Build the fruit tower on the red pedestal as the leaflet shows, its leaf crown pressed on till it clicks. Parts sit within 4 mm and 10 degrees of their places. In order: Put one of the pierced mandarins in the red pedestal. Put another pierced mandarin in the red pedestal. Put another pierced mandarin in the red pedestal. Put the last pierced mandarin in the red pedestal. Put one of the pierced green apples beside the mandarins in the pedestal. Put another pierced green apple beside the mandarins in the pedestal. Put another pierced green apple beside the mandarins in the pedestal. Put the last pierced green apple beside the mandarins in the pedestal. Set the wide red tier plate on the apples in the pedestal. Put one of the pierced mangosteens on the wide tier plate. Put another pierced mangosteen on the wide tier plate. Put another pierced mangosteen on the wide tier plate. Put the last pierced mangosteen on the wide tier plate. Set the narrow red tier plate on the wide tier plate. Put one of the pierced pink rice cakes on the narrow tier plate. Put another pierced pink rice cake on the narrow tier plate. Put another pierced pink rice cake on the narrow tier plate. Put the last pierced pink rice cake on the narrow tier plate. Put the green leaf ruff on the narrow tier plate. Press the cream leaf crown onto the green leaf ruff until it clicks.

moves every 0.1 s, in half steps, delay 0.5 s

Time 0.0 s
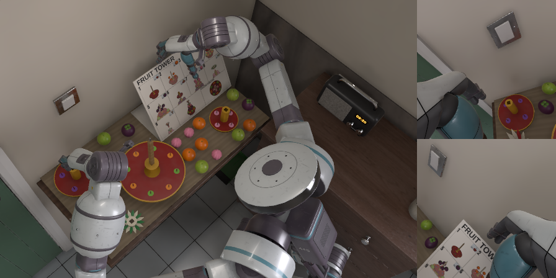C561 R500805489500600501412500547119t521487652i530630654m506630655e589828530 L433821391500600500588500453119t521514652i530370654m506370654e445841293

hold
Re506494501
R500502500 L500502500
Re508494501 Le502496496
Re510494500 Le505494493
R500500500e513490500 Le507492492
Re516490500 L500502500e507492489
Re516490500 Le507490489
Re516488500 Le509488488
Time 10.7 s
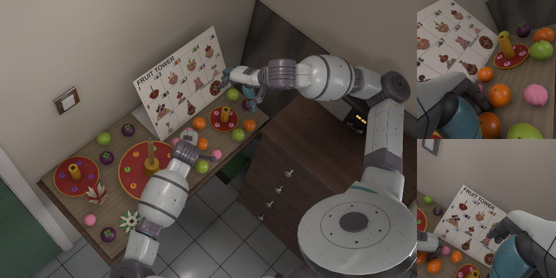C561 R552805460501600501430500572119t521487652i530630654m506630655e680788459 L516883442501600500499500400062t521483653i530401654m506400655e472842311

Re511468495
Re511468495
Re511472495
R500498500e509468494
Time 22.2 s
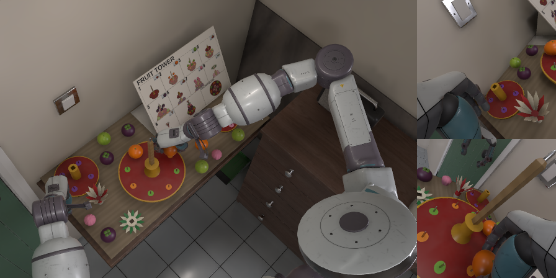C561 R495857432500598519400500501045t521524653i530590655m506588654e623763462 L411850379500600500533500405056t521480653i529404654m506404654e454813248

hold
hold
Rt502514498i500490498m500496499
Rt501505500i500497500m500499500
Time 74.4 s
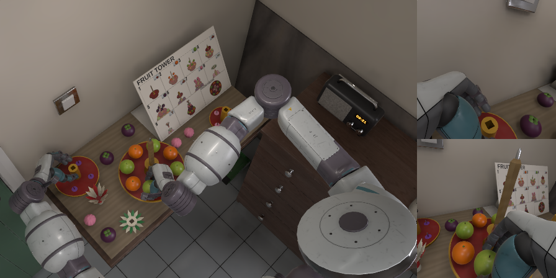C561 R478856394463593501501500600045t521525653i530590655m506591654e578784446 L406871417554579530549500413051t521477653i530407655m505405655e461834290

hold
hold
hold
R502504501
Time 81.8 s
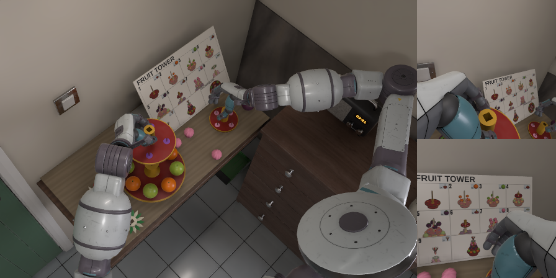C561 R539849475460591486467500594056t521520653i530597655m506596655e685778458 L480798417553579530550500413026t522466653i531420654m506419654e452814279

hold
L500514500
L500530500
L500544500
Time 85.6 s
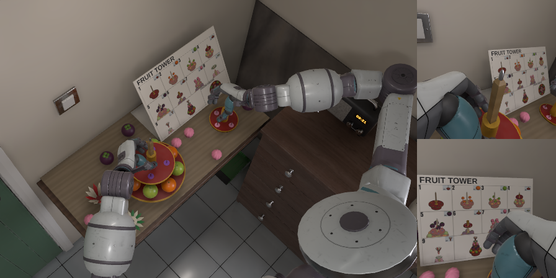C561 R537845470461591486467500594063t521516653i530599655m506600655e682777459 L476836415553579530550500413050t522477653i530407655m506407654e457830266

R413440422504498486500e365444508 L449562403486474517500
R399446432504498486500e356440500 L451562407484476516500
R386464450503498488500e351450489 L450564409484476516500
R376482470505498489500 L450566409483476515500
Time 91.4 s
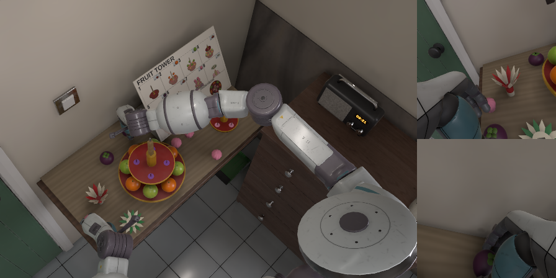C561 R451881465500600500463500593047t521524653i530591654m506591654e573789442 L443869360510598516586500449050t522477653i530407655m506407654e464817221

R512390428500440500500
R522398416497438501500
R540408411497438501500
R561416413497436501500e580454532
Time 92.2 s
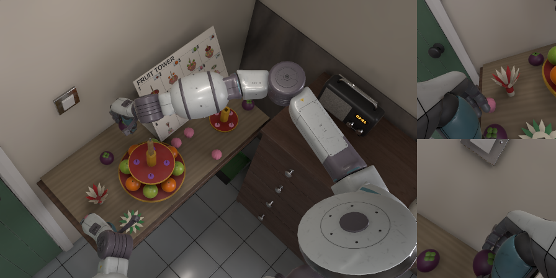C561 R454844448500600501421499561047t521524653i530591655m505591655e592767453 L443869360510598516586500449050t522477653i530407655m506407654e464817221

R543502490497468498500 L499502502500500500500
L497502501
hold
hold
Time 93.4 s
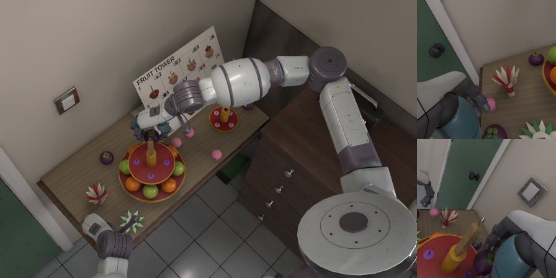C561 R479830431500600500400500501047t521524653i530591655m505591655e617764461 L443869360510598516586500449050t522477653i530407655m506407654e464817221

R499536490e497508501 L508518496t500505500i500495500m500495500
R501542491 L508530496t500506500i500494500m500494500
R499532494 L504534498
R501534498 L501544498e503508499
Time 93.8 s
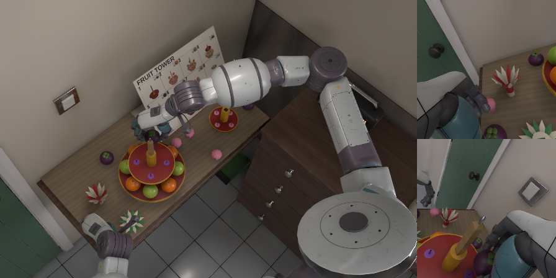C561 R479831431500600500400500502047t521524653i530591655m505591655e617764461 L443869360510598516586500449050t522477653i530407655m506407654e464817221

R500534500 L501546498i500499500
R501532503 L500538500
R500526500 L500526500
R501514498 L500514500
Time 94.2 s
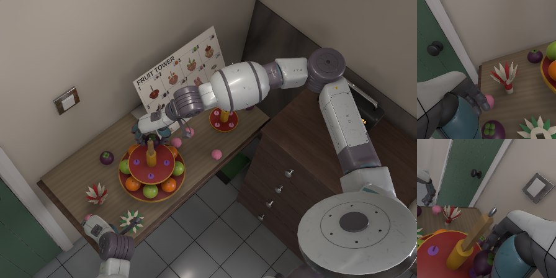C561 R479837430500600500400500501047t521524653i530591655m505591655e616767461 L444873359510598516586500449060t521482653i530402655m506401654e465818220

R501504498
hold
hold
hold
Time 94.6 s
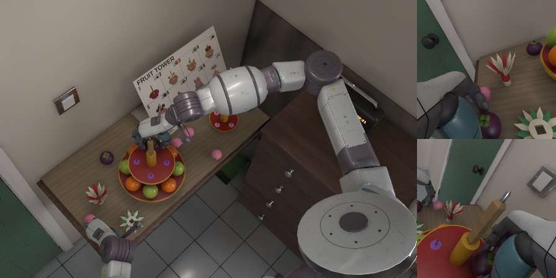C561 R479843430500600500400500501047t521524653i530591655m505591655e616770462 L444881359510598516586500449062t521483653i530401655m506400654e466820220

hold
R497498501
hold
hold
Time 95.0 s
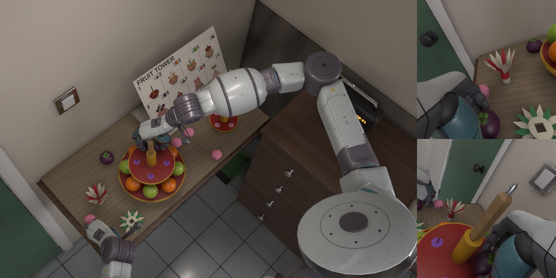C561 R479845429500600500400500501047t521524653i530591655m505591655e616771462 L444883359510598516586500449062t521483653i530401655m506400654e466821221

R500500500
hold
Rt501514498i500490498m501495499 Lt500498500i500502500m500501500
Rt500505500i500497500m500498500 Lt500494500i500505500m500505500
Rt500499500i500501500m500501500 Lt500491500i500508500m500508500
Lt500490500m500510500
Ri500501500m500501500 Lt500497500i500506500m500505500
Rt500500499i500501500m500501500 Lt500501500i500501500m500499500
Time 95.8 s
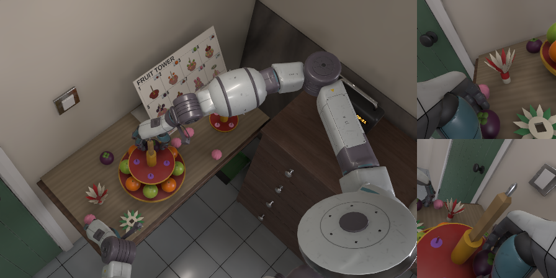C561 R479845429500600500400500501047t521524653i530591655m505591655e616771462 L444883359510598516586500449062t521483653i530401655m506400654e466821221

Rt500498500i500503500m500503500 Lt500494499i500505499m500501499
Rt500495500i500505500m500505500 Lt501486498i500509498m500503499
Rt500497500i500503499 Lt501482497i500512498m500506499
Rt500499500 Lm500505499
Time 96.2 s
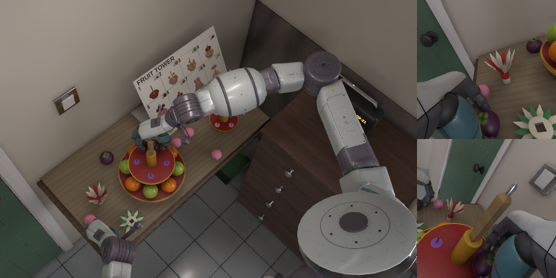C561 R479845429500600500400500501050t521522653i530593655m505592655e616771462 L444883359510598516586500449048t522477653i530407655m506409655e466821221

R500496500m500500499 L500496500t501482497i499513498m500506499
R500476500t500501500 L500480500
R505450503 L502458504
R529436522500504500500e532464502 L519434522t502482497
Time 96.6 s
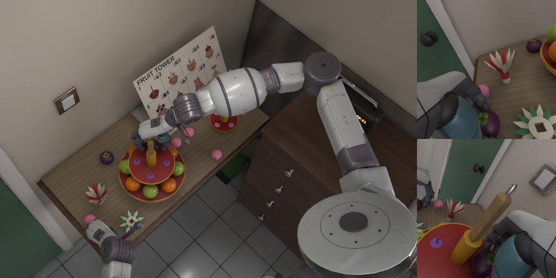C561 R479845429500600500400500501059t521518653i530597655m505597655e616771462 L444883359510598516586500449047t521476653i530408655m506409654e466821221

R559438542499508497500 L539418546
R586454562499516497500 L556410567
R602476578498524496500 L567412579e473524595
R607494584497528493500 L570414586
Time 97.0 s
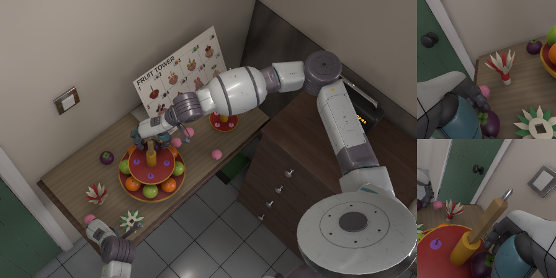C561 R479840430500600500400500502058t521519653i530597654m505597654e617769462 L444879359510598516586500449046t521476653i530409655m506410654e465819220

R606502583497528493500e603496501 L570412586
R605514580499528494500e600502497 L570416586
R605520580499528494500e595510494 L570416586
R606530579497528493500e592520492 L570422583
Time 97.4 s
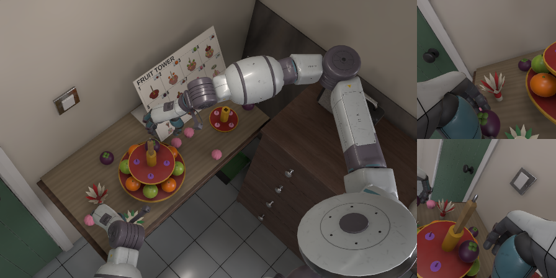C561 R496830442501600500401501513058t521519653i530597654m505597654e634764464 L455861371510598517586500449046t521476653i530409655m506410654e461823234

R605534580499528494500e590518488 L564428577
R604544579499528494500e587522486 L551452561
R600546577497528493500e576520484 L535468541
R599550576497528493500 L517486518
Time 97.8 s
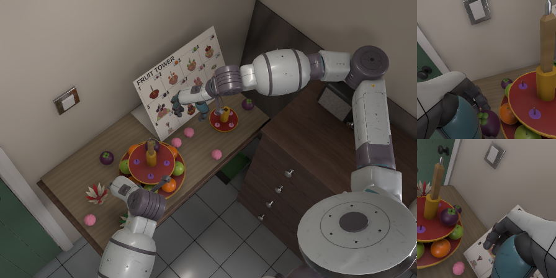C561 R515832458504600498405504531058t521519653i530597654m505597654e651764464 L467846387510598517586500449046t522476653i530409655m506410654e457826253

R595552573499528494500 L504492505
R597566570499530494500
R594566572498530496500
R589568569498528496500e542518485
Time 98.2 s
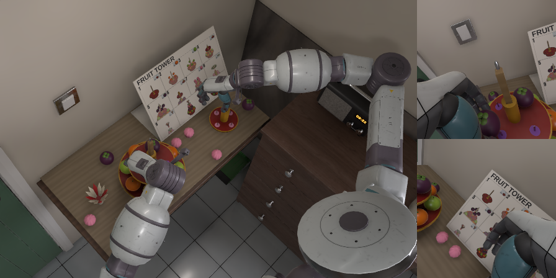C561 R538840475507600495414508550058t521519653i530597654m505597654e671768461 L479833401510598516586500449046t522476653i530409655m506410654e456826279

R580570563498524496500
R561560548498520496500
R539544531499514497500
R520526513
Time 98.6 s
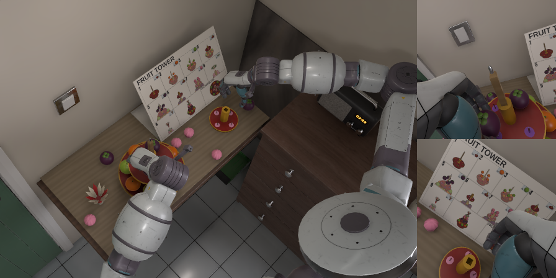C561 R561854492509599491429513569058t521519653i530597654m505597654e688776456 L481832402510598516586500449046t522476653i530409655m506410654e456825283

hold
L500500500
hold
R500502500t500498500i500502500m500502500 L499502502
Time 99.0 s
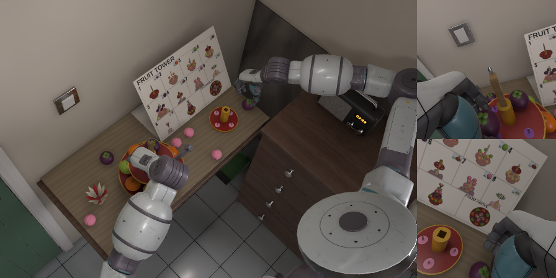C561 R575866503509599487440516578058t521519653i530597654m505597654e693779454 L481832403509598516586500449046t522476653i530409655m506410654e456825283

R503520502t500497500m500503500 L498518506
R505540503 L497534508
R505554503 L498540506
R503552502 L499534504e505510489
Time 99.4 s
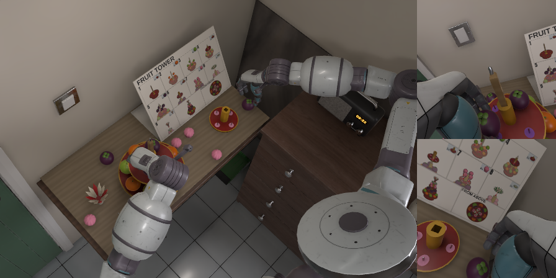C561 R575868503510599488441516579058t521519653i530597654m505597654e694779454 L481832403510598516586500449046t522476653i530409655m506410654e456826283

R502542501 L500534500e504508486
R501530498 L500532500
R501516498 L501532498
L500526500
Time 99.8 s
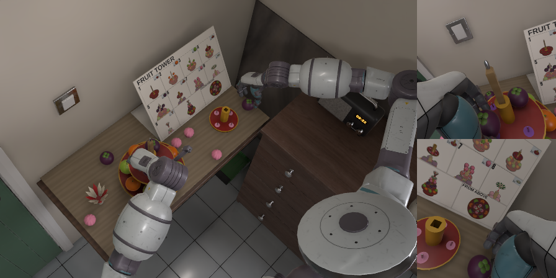C561 R576875504510599488441516579063t521516653i530599654m505600654e693781455 L480837404510598516586500449046t522476653i530409655m506410654e457828283

L500516500
R500500500
hold
hold
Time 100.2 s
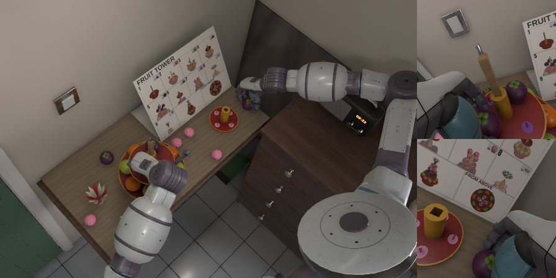C561 R576882504510599488440516579063t521516653i530599654m505600654e691783455 L480845404510598516586500449046t522476653i530409655m506410654e458831280

Rt500504500i500497500m500497500 Lt500491499i500506499m500503499
Rt500508500i500493500m500494500 Lt500501500i500501500m500501500
Rt500511500i500490500m500491500 Li500499500m500499500
Rt501500500i500500501m500498500
Rt501503500i500499500 Lt501500500i500499500m500498500
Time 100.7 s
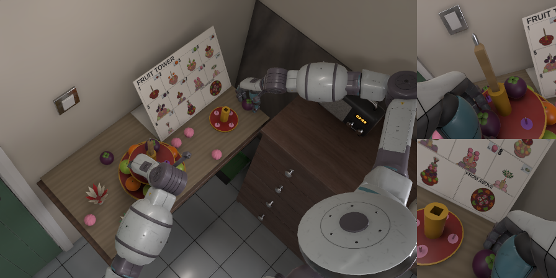C561 R576881504510599488440516579063t521516653i530599654m505600654e691783455 L480847404510598516586500449046t522476653i530409655m506410654e458832280

Rt501510498i500494499m501499499 Lt500501500i500499500
Rt501518497i499488498m501494499 Lt500504500i500495500m500495500
Lt500504500m500496500
Rt501516497i499488498m500494499 Lt500502500i500497500m500497500
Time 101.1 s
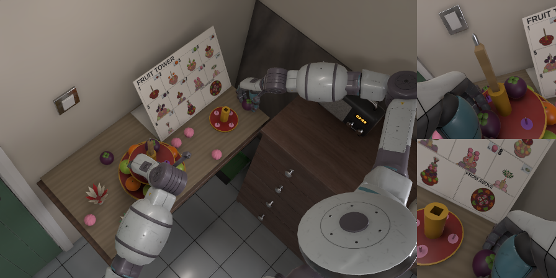C561 R576881504510599488440515579051t521522653i530594655m505594654e691783455 L480847404510598516586500449050t521478653i530407655m505409654e458832280

Ri500488498 Li500500499
R500490500t501517497 L500488500t500499500i500501500
R500470500 L500468500
R491446484500502500500 L488446499500504500500
R478430457500504500500e507478497 L469432499500510500500
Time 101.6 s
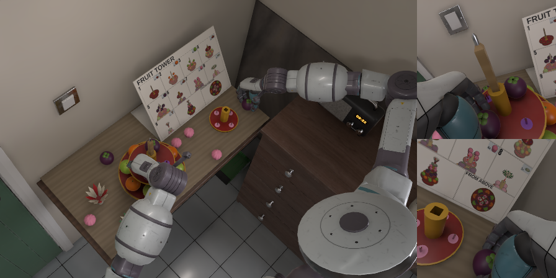C561 R576881504510599488440515579047t521525653i530592654m506592654e691783455 L480847404510598516586500449058t521482653i530402655m505404655e458832280

R461426428500510500500e497476501 L438440502500520500500e480456479
R447430407498514499500e480478508 L407462513501528498500e483460467
R435440396497518498500e463480516 L390494527501534498500
R429446394498520499500e439478522 L388526541501536498500
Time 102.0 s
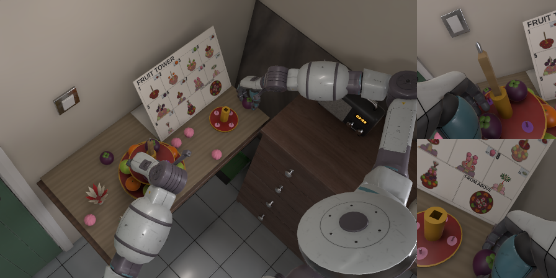C561 R576876503510599488441515579047t521525653i530592654m506592654e693781454 L480840404510598516586500448057t522481653i530403655m505404655e457829281

R425452397499520497500e424476526 L398552555503536499500
R421452399499520497500e406472529 L413568562503534499500
R417454401497520498500e395472528 L429582566502534501500
R414456402497520498500e385468524 L440592568503536502500
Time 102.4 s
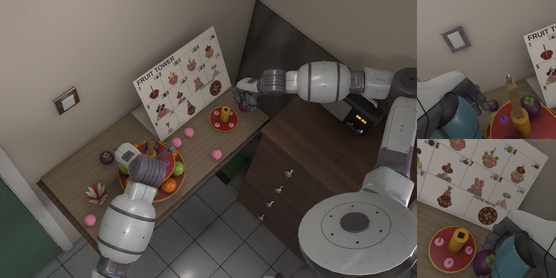C561 R566861485507599487449515585047t521525653i530592654m506592654e689777456 L463832407513598513574500433057t522481653i530403655m505404655e454821276

R409456405499520497500e376464520 L450592568504536501500
R405456408499520497500e366464514 L461592565504534501500
R406462410499520497500t503517497e361470506 L473588554502530501500
R401460414500520500500e355470494 L485566540503524502500
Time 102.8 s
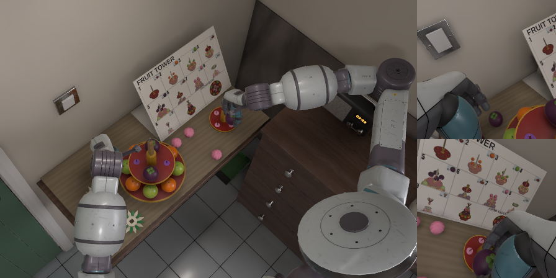C561 R550851463505599486463515592047t521525653i530592654m506592654e672771461 L444845419517598509554498416057t522481653i530403655m505404655e455824282

R399460418500520500500e356470485 L493540524503514502500
R396462418499520497500e353472476 L500520507502506501500
R395466423499520497500e358474467
R395470430500518500500 L499502497
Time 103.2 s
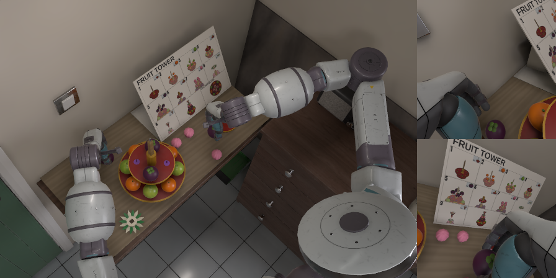C561 R530842444503599485477515596047t521525653i530592654m506592654e644765464 L436864432519598505531498405057t522481653i530403655m505404655e459828295

R409476446502516501500
R432488462500512500500
R458496479500506500500
R483498493
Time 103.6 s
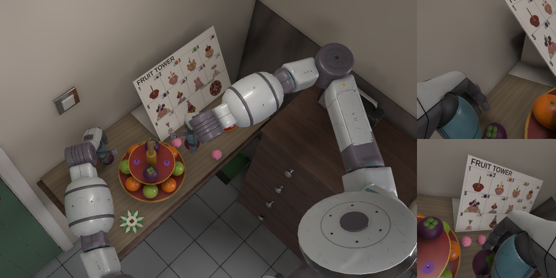C561 R508834426502599484492516598047t522525653i530592654m506592654e613759459 L435869435519598504525500403057t522481653i530403655m505404655e461829299

hold
R503500499
hold
hold
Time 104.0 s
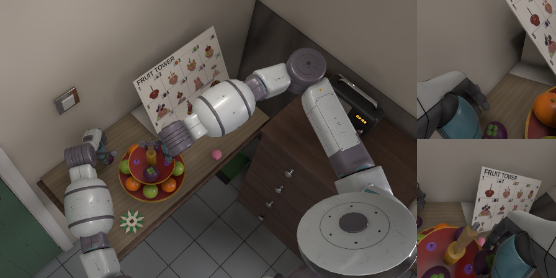C561 R493831417501599484501516599047t522525653i530592654m506592654e595757452 L434869435519598505525500403057t522481653i530403655m505404655e461829299

hold
hold
L500500500
hold
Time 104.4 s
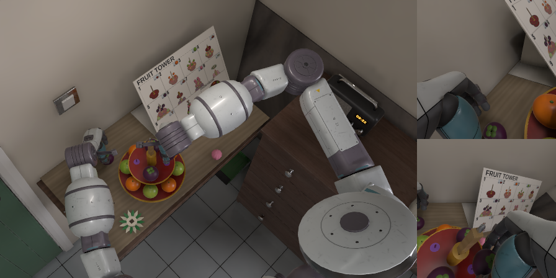C561 R493831417500599485501515599047t522525653i530592654m506592654e594757452 L435869435519598505525500403057t522481653i530403655m505404655e461829299

Rt500517497
hold
R497502501 L500504500t500501500i500499500m500498500
R496516502 L502522501t500503500i500497500m500497500
R496532502 L502540501
R497538501 L502554501
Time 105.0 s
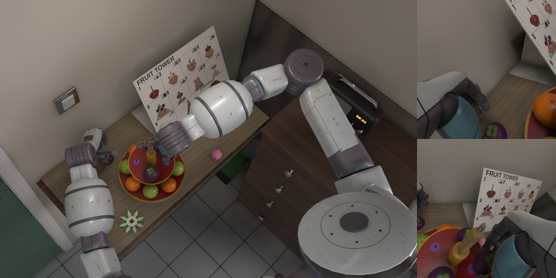C561 R493831417500599485501515599046t522525653i530592654m506592654e594757452 L434869435519598505525500403057t522481653i530403655m505404655e461829299

R499534502 L499552502
R499532502 L500542500
R500532500 L501530498
R501530498 L500514500
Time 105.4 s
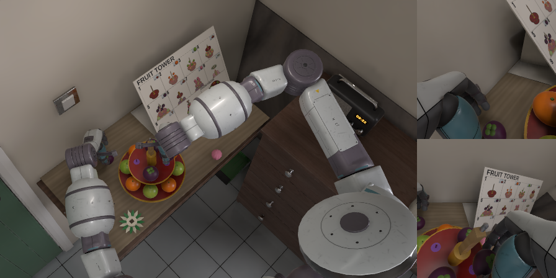C561 R492834417500599484501516599046t521525653i530592654m506592654e594759452 L435873435519598505525500403061t521483653i530401655m505401655e462831299

R501528498
R500518500
R502506501500502500500
Rt503517497
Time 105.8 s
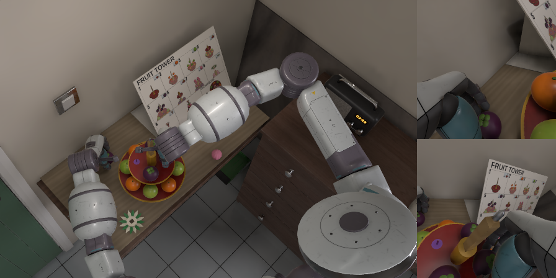C561 R492842417500599484501516599046t521525653i530592654m506592654e593763453 L435882435519598505525500403062t521483653i530401655m505401655e463835299

hold
hold
hold
R500502500 L502500501
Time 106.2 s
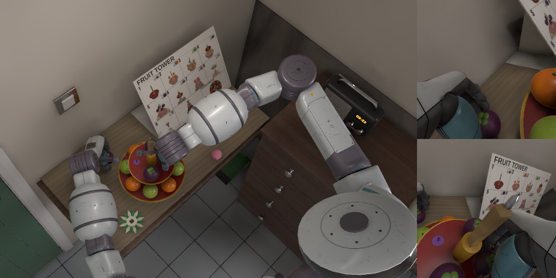C561 R492845417500599485501515599046t521525653i530591654m506592654e592765453 L435883435519598505525500403062t521483653i530401655m505401655e464835299

hold
hold
hold
Rt501509499i500494500m500497500 Lt500496500i500504500m500504500
Rt500501500i500499500m500499500 Lt500492500i500507500m500507500
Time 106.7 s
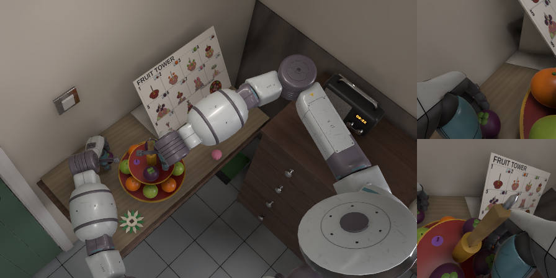C561 R492845417500599485501515599047t522525653i530592654m506592654e592765453 L435883435519598505525500403062t521483653i530401655m505401655e464835299

Rt500499500i500501500m500501500 Lt500489500i500510500m500510500
Lt500496500i500506500m500505500
Rt500500499i500501500m500502500 Lt500502500i500501500m500505500
R500502500t500499500i500501500 Lt500494499i500505499m501501499
Rt500497500i500504500m500504500 Lt501486498i500509498m501503499
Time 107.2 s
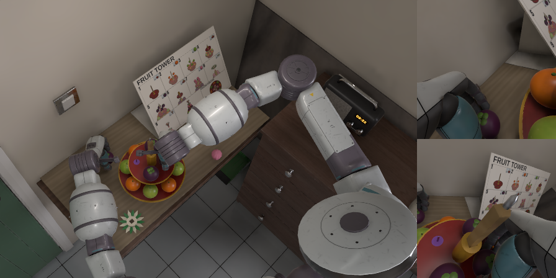C561 R492845417500599485501515599048t522524653i531592655m506592654e592765453 L435883435519598505525500403055t522480653i530404655m505405655e464835299

Rt500497500m500502500 Lt501481496i500512497m500504498
Ri500502500
Lt502482497i499513498m500506499
R500486500i499500500 L500488500
R500464500 L500468500
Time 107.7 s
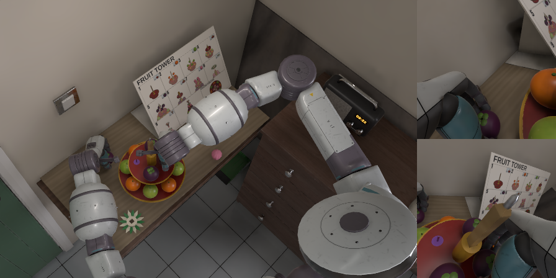C561 R492845417500599485501515599052t522522653i531594655m506594654e592766453 L435883435519598505525500403048t521478653i530408655m506410654e464835299

R511450512501500503500 L507438497
R532452531500502507500e553474518 L519410489
R559468556500506514500m500501500e593484534 L538392480e474462471
R582492579500508522500e630504544 L556386470
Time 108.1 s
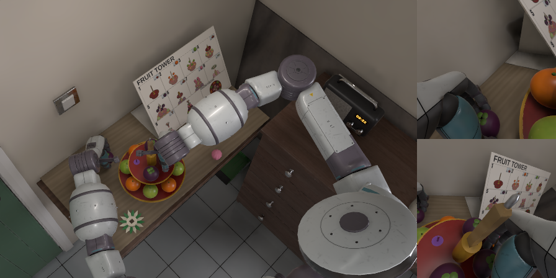C561 R492845417500599485501515599057t521519653i530597655m506596654e592765453 L435883435519598505525500403046t521476653i530409655m505410654e464835299

R595510592500510524500 L569386462
R598524595500510524500 L577392457
R596530593502510526500 L576400455
R593532591502510526500e662540513 L573408455
